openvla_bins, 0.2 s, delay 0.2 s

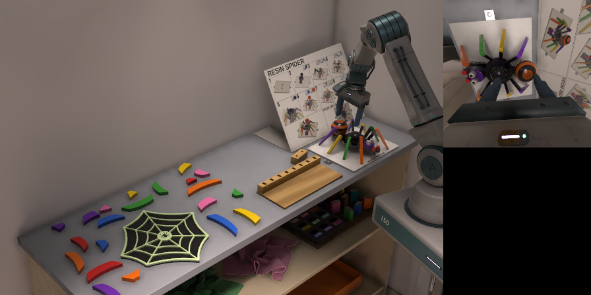R 442 -105 2194, -7 80 59, -66 -48 57, 71. Base. Camera 1108, 0 -87 -50

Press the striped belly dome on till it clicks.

128 134 131 128 128 129 164 128 128 128
